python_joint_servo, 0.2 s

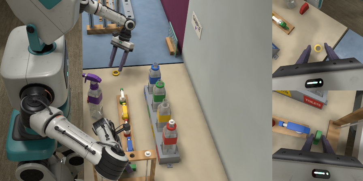R joints 80 42 -125 130 33 -78 98, 365 -208 24, 39 -14 -91, 8 -98 19, 38. L joints 88 65 -121 69 123 -80 -142, 365 449 53, -34 -34 -88, -71 70 0, 60. Torso joints 346. Base. Camera 268 -1012 1241, 11 72 -68, 99 -13 2
right.servo_j([1.404, 0.738, -2.190, 2.268, 0.570, -1.353, 1.718])
right.gripper.move(0.038)
left.servo_j([1.528, 1.142, -2.117, 1.197, 2.139, -1.400, -2.481])
left.gripper.move(0.060)
torso.move(0.346)
base.move(0.000, 0.000, 0.000)

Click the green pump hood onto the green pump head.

right.servo_j([1.403, 0.739, -2.191, 2.267, 0.569, -1.352, 1.718])
right.gripper.move(0.010)
